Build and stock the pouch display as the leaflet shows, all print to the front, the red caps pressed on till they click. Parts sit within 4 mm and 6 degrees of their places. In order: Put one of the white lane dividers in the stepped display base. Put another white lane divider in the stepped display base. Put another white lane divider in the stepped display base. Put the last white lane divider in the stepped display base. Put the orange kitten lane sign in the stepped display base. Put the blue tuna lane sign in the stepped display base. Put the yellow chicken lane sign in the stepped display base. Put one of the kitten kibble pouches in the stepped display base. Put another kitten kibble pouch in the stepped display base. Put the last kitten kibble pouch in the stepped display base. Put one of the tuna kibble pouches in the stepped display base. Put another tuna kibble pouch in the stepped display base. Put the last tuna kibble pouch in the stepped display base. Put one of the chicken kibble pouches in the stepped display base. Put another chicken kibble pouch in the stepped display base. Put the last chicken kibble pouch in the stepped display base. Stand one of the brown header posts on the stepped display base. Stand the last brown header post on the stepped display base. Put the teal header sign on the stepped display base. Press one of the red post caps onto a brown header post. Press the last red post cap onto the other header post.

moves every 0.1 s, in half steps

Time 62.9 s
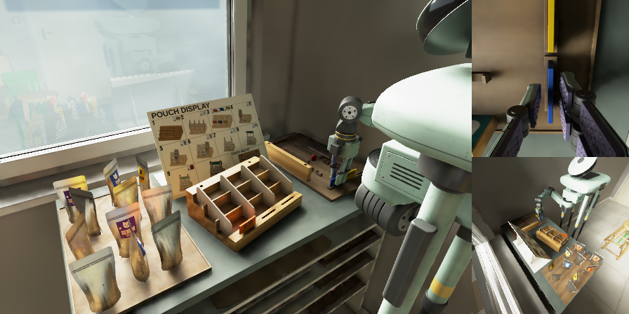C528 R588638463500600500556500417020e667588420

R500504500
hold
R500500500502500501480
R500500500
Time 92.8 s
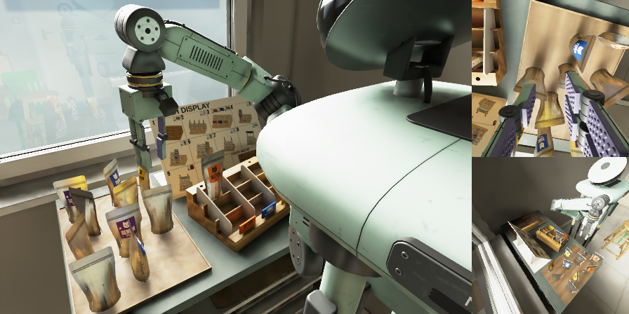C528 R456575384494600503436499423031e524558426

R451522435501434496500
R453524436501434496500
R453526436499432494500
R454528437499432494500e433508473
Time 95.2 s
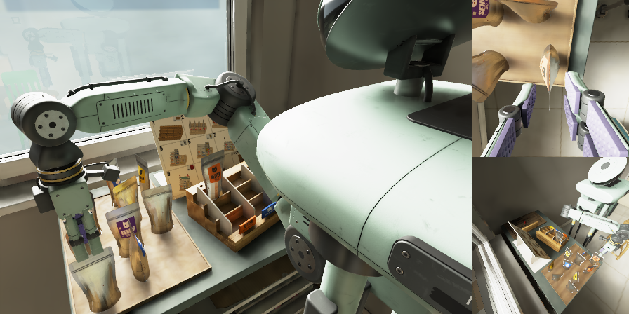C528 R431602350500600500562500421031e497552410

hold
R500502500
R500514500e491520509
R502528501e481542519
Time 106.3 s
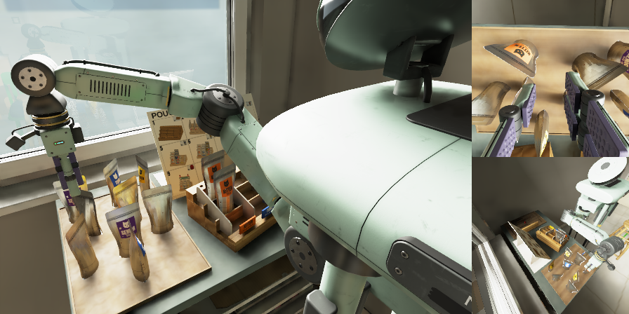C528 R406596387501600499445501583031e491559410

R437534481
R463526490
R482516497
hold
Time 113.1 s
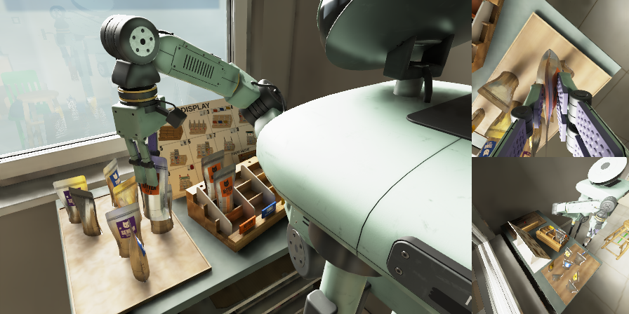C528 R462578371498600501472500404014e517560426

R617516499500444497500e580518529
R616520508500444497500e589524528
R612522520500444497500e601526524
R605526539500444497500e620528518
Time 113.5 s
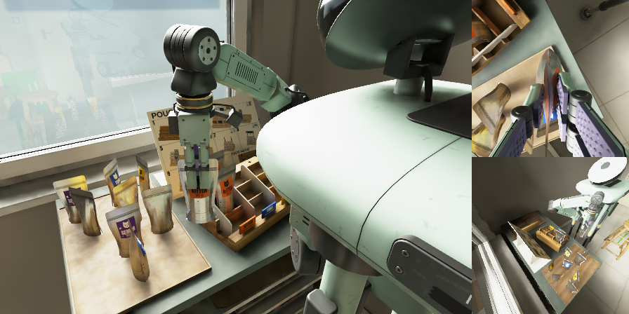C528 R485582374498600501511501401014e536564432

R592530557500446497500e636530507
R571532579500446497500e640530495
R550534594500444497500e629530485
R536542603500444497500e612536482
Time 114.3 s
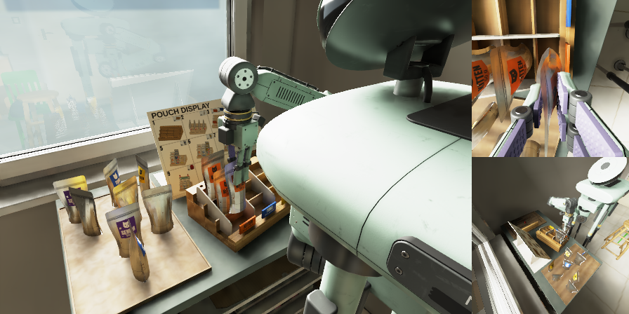C528 R502600406500600500570500429014e579578428

R502542514e539488477
R500524503e522486484
hold
hold
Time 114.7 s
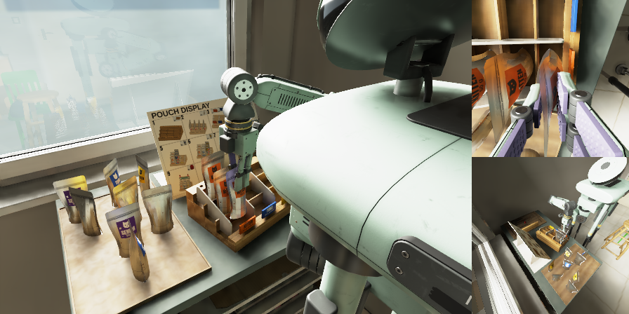C528 R502605407500600500571500429014e584576425

hold
hold
hold
hold
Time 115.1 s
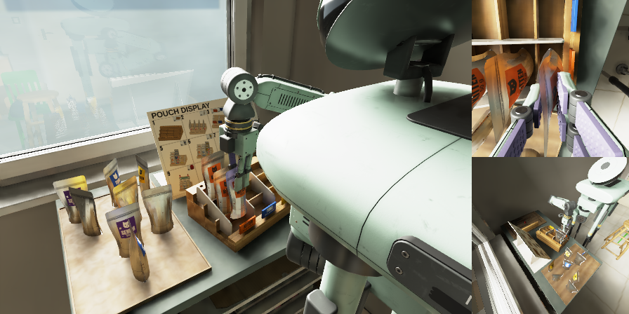C528 R502605407500600500571500429014e585576425

hold
R500510500499504502500e512500494
R500520503499506504500e523496485
R500532503499508504500e530492480
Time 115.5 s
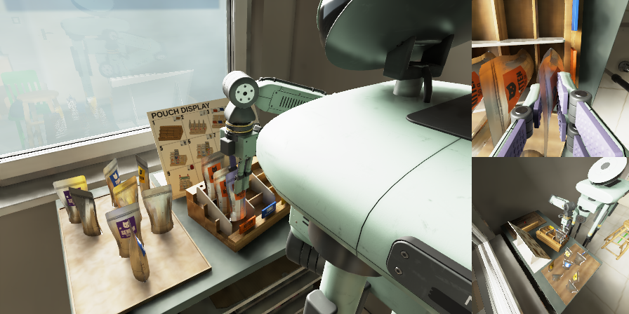C528 R502607407498600500569501427014e587576424

R500536500499506504500e525502486
R500538500e518512493
R500534500
R500526500
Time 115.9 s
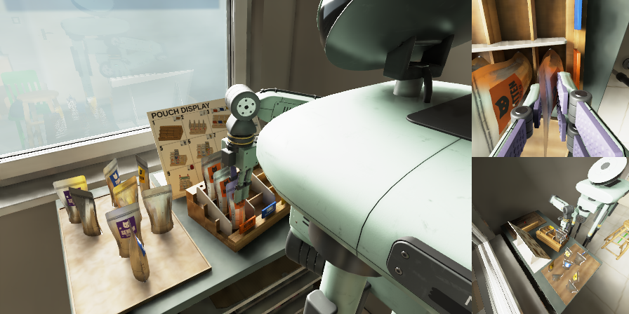C528 R502615407497600500567502426014e590577422

R500516500500502500517
R500508500
R500502500500500500500
hold
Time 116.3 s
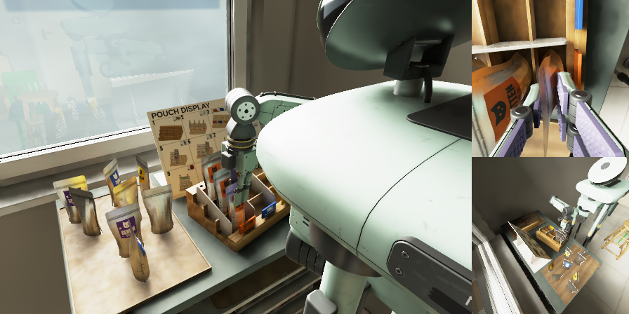C528 R502616407497600500566502425014e590579422

hold
hold
hold
hold
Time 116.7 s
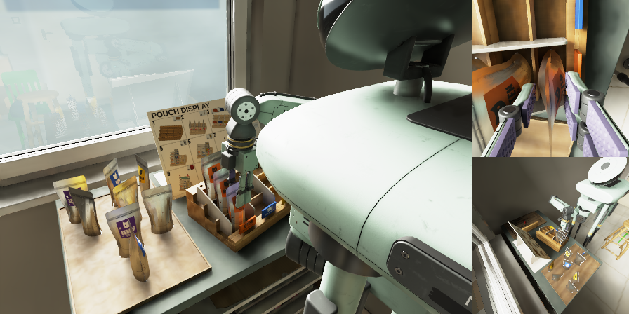C528 R502616407497600500567502426031e590579422

R500498500
R500492500501496498500
R500484500500494497500
R500482500501492496500e492476497
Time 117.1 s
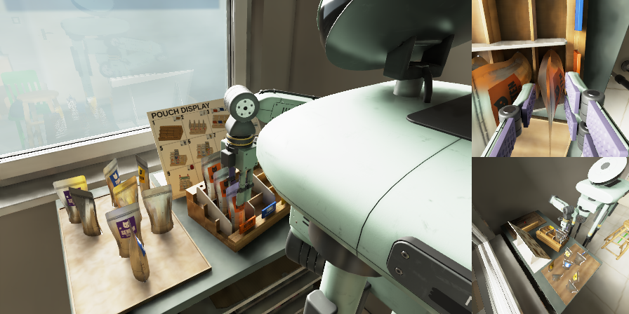C528 R502614407498600499569501427031e589578423

R500484500501494496500e496470492
R500490500500496497500e498478493
hold
hold
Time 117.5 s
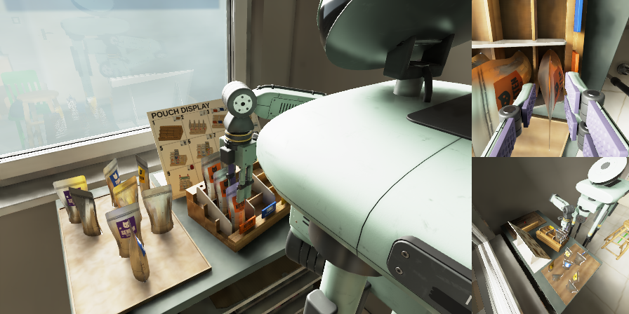C528 R502613407500600499571500429031e589574422

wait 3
R500494500
R500484500
R500468500
R500454500
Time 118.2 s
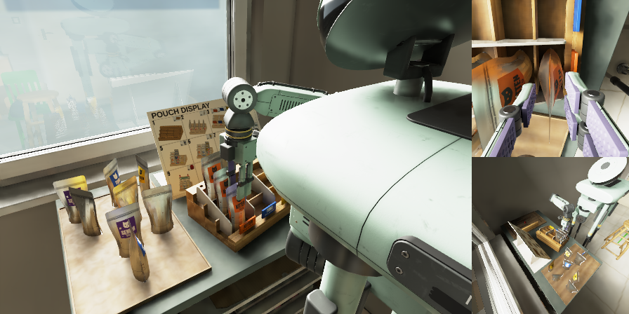C528 R502609407499600499571500429031e588573421

R500428500500496500500e489466492
R497404500500492500500e481454491
R488394503500486500500e466450495
R474394508500482500500e449450502
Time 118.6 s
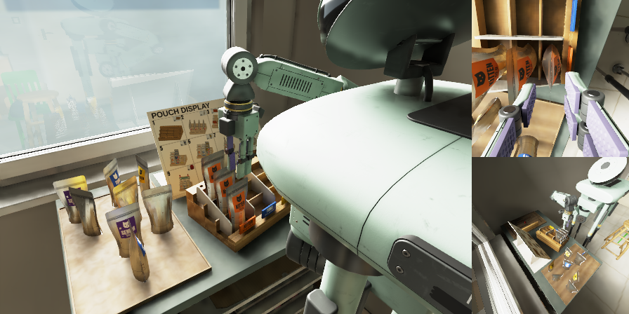C528 R502594407499600500573500432031e585564420

R449414520501482498500
R424432526501482498500
R405462532501482498500
R398484535500482500500e400478521
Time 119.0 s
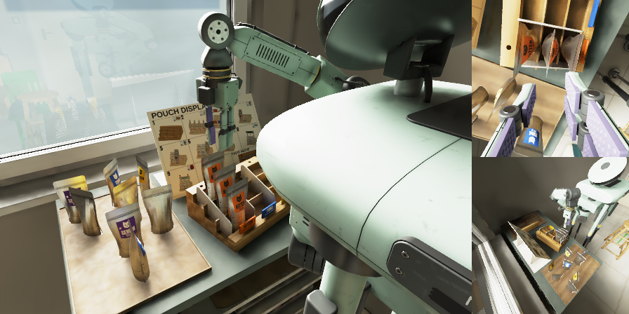C528 R488577412500600500582500443031e568556423

R394502537500482500500e403488518
R393512538502482501500e405496518
R391522537503482502500e404506517
R394528537502482501500e406512513
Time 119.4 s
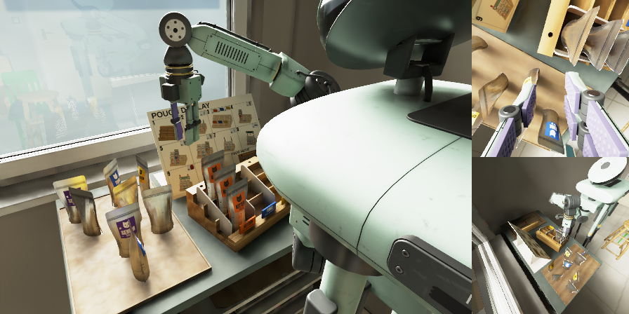C528 R469578418501600499588499453031e547555427

R397534536502480501500e409518510
R397536536502480501500e409520506
R394538537503482502500e407522502
R395538535503482502500e408522494
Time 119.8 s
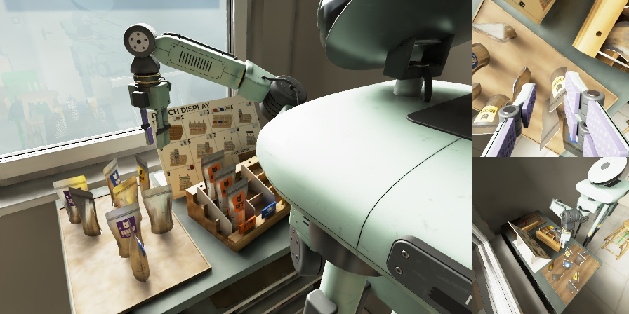C528 R445585426501600499594499467031e528559428

R395540535502482501500e407526489
R397540536502482501500e404526482
R398542535503482502500e403526477
R400542536503482502500e402528468
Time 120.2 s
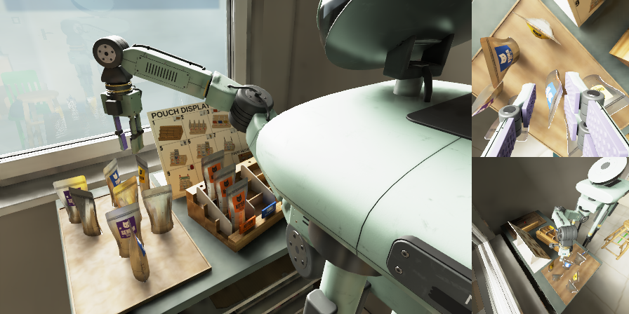C528 R424592433501600499598499479031e507564424

R404544534503484502500e401528460
R413544531502486501500e407526452
R435538522e429522458
R459530515503496502500
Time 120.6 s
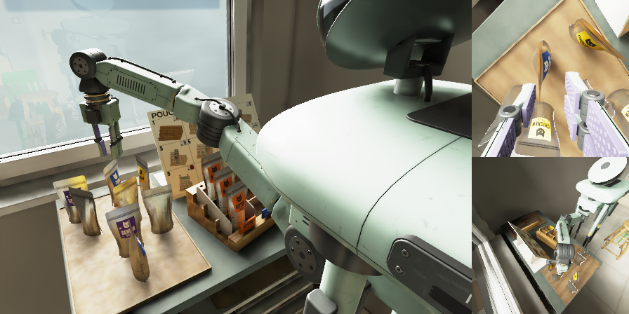C528 R407600438500600498599499488031e488569414

R482518507
hold
hold
hold
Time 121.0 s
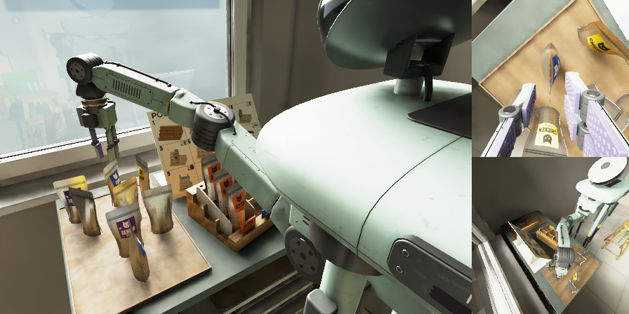C528 R405602439500600500599500489031e487570413

hold
Re501490496
Re501478491
Re503472490
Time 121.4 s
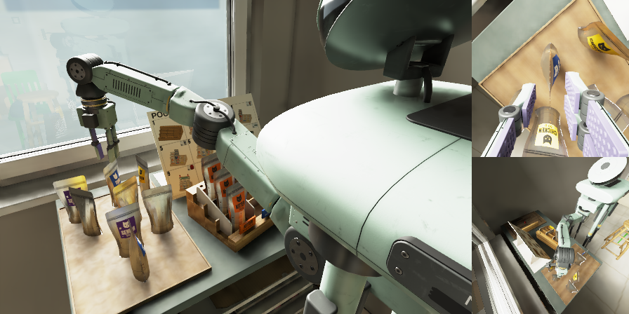C528 R405602439500600500599500489031e487568413

Re503472490
Re502470487
Re501472486
R500498500e499474484
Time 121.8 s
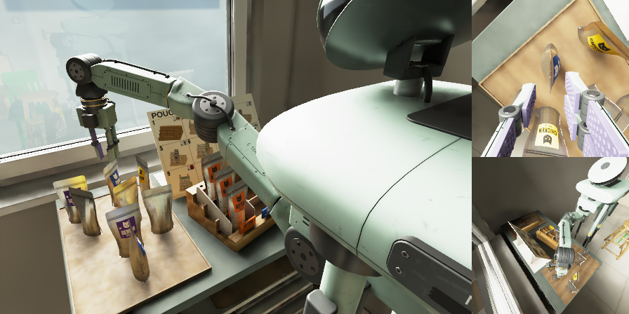C528 R405602439500600500599500489031e488562410

Re498482489
hold
hold
hold
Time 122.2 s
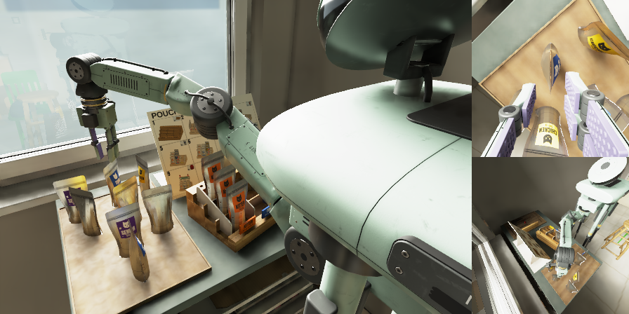C528 R405602439500600500599500489031e488560408

R500514503
R501530506
R501550506e511522525
R499558504500502500500e512532531
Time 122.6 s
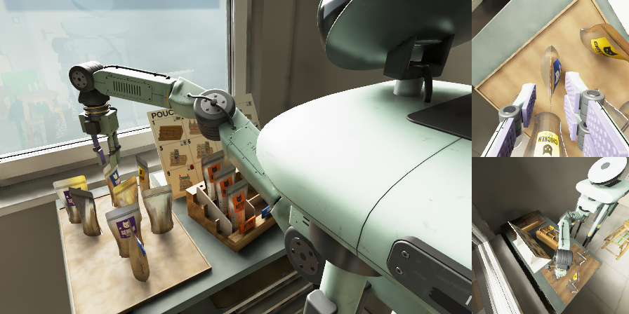C528 R405609440500600500599500489031e489562411

R500562503
R500558500
R500542500
R500530500
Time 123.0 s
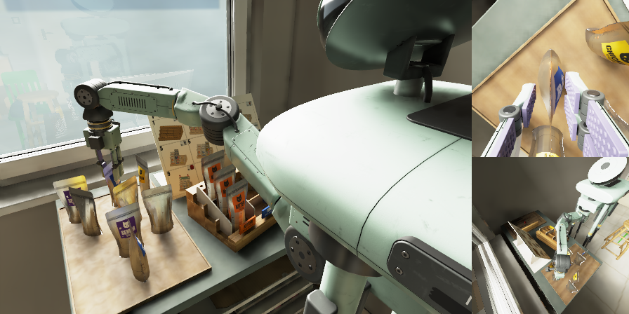C528 R405619440500600500599500488031e491567416

R500514500
hold
hold
R500500500500500500482
hold
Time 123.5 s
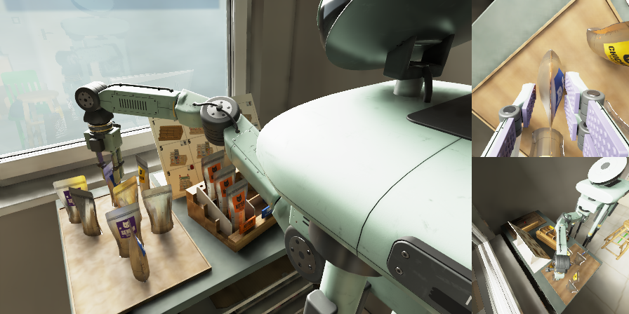C528 R405621440500600500599500488031e492568416

hold
hold
hold
hold
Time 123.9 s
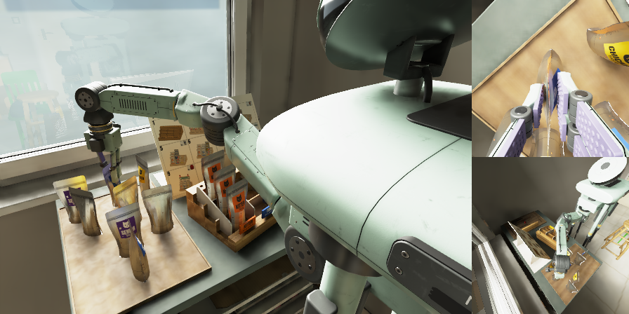C528 R405621440500600500599500488014e492568416

hold
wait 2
R500492500
R500480500
R500452500500502500500
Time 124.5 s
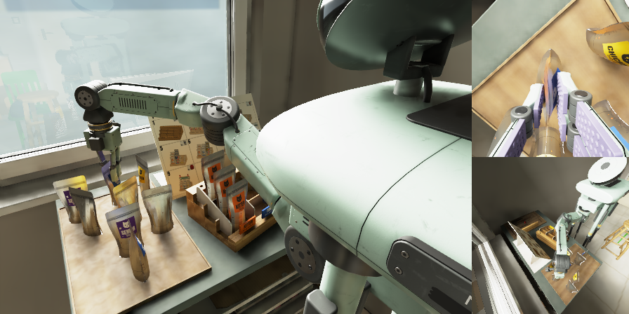C528 R405619440500600500599500488014e492567416

R500426500500504500500
R500404500500510500500e477472464
R503396500500516500500e475468457
R514394498503518502500e490460466
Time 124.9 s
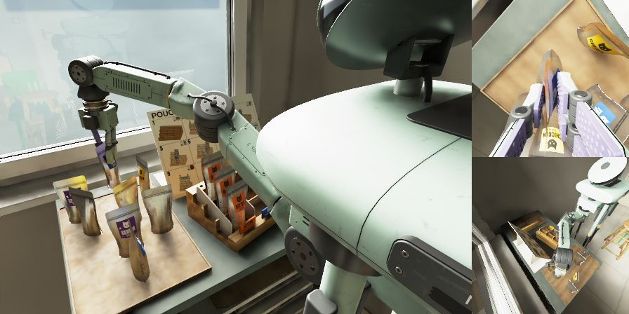C528 R405601440499600500598501481014e487562410

R529396501504518505500e516454482
R550408502504516505500e554452507
R572422500504518505500e583462536
R589442500502518504500e604476551
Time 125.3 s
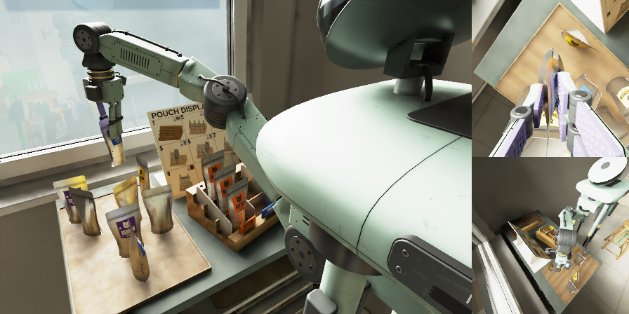C528 R414582440496600503595505469014e497553411

R600456501500518503500e610488553
R606472501500516500500e612492547
R610486498500516500500e614498541
R613496498498518499500e611512538
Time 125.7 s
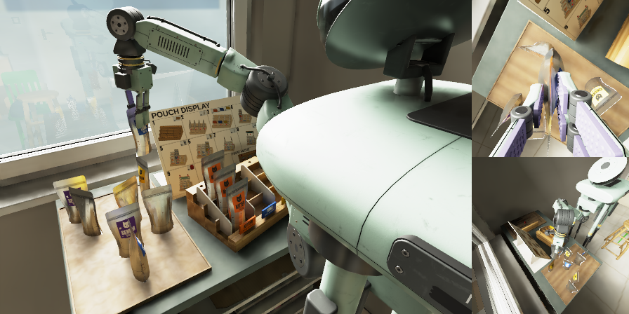C528 R435575440494600505591508458014e520551421

R612502500497518498500e606518531
R613508501497518498500e611512521
R614512499498518499500e613506508
R613512498498518499500e610506501
